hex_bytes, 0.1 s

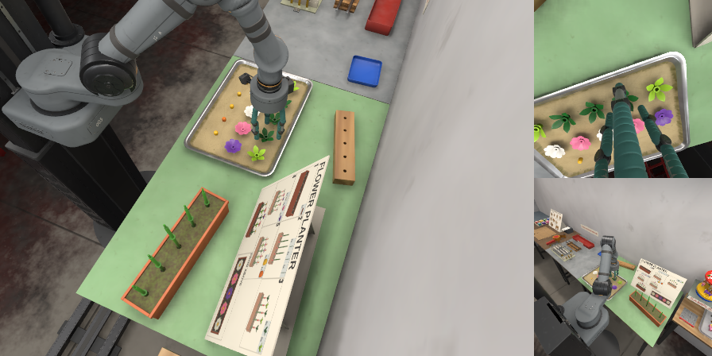R 26 826 619, 1 100 1, 3 1 -100, 63. Base. Camera 871, 3 88 48, 100 -3 0

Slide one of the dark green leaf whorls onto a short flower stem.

7FE7FC84580080080082E800800800
